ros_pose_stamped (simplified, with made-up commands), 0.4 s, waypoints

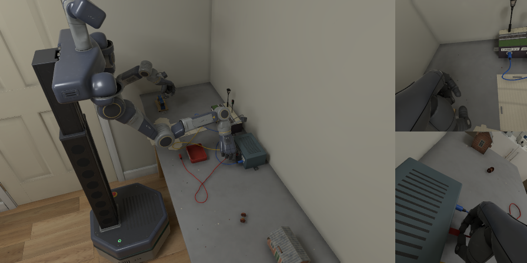R 591 -266 22, 14 9 -99, -17 -98 -12, 0, tips 16 38 106, 19 52 108, 6 45 63, -10 43 56, -22 42 51. L 396 197 138, 7 -26 -96, -81 -57 9, 10, tips 18 -29 106, 18 -65 107, 7 -43 75, -10 -40 66, -21 -39 60. Base. Camera 131 -1127 1020, 24 72 -65, 95 -32 -1
right_pose: {position: {x: 0.5910, y: -0.2655, z: 0.0222}, orientation: {x: -0.993, y: 0.087, z: -0.065, w: 0.052}}
right_gripper: {position: 0.0000}
right_thumb: {thumb_x: 0.0155, thumb_y: 0.0381, thumb_z: 0.1064}
right_index: {index_x: 0.0190, index_y: 0.0521, index_z: 0.1080}
right_middle: {middle_x: 0.0065, middle_y: 0.0447, middle_z: 0.0633}
right_ring: {ring_x: -0.0102, ring_y: 0.0429, ring_z: 0.0563}
right_little: {little_x: -0.0220, little_y: 0.0419, little_z: 0.0514}
left_pose: {position: {x: 0.3962, y: 0.1969, z: 0.1385}, orientation: {x: 0.883, y: -0.451, z: 0.092, w: 0.098}}
left_gripper: {position: 0.0097}
left_thumb: {thumb_x: 0.0176, thumb_y: -0.0291, thumb_z: 0.1062}
left_index: {index_x: 0.0176, index_y: -0.0646, index_z: 0.1074}
left_middle: {middle_x: 0.0065, middle_y: -0.0430, middle_z: 0.0746}
left_ring: {ring_x: -0.0096, ring_y: -0.0403, ring_z: 0.0658}
left_little: {little_x: -0.0209, little_y: -0.0394, little_z: 0.0597}
base: {forward: 0.0000, left: 0.0000, turn_left: 0.000}

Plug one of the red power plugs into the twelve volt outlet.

right_pose: {position: {x: 0.6054, y: -0.2610, z: 0.0262}, orientation: {x: -0.993, y: 0.084, z: -0.069, w: 0.053}}
right_thumb: {thumb_x: 0.0209, thumb_y: 0.0602, thumb_z: 0.0904}
right_index: {index_x: 0.0240, index_y: 0.0311, index_z: 0.0911}
right_middle: {middle_x: 0.0065, middle_y: 0.0446, middle_z: 0.0625}
right_ring: {ring_x: -0.0102, ring_y: 0.0433, ring_z: 0.0563}
right_little: {little_x: -0.0212, little_y: 0.0411, little_z: 0.0513}
left_pose: {position: {x: 0.3968, y: 0.1971, z: 0.1383}, orientation: {x: 0.883, y: -0.451, z: 0.091, w: 0.098}}
left_gripper: {position: 0.0099}
left_thumb: {thumb_x: 0.0177, thumb_y: -0.0284, thumb_z: 0.1063}
left_index: {index_x: 0.0174, index_y: -0.0644, index_z: 0.1073}
left_middle: {middle_x: 0.0065, middle_y: -0.0431, middle_z: 0.0748}
left_ring: {ring_x: -0.0097, ring_y: -0.0403, ring_z: 0.0658}
left_little: {little_x: -0.0216, little_y: -0.0395, little_z: 0.0590}
